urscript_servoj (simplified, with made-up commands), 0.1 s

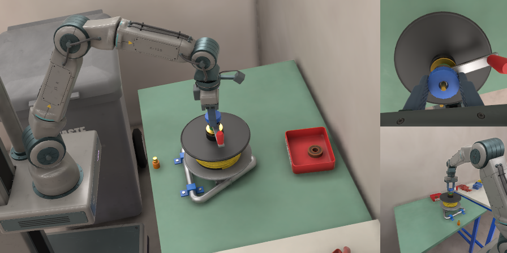R joints -21 24 -32 86 13 74 172, 579 -23 227, 0 0 -100, -9 -100 0, 43. Torso joints 386. Camera 592 -1305 1379, -5 73 -68, 99 -5 -12
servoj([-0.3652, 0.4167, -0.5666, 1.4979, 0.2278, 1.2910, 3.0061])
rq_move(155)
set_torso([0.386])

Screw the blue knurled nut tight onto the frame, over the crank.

servoj([-0.3673, 0.4149, -0.5672, 1.5008, 0.2274, 1.2902, 3.0080])
rq_move(177)
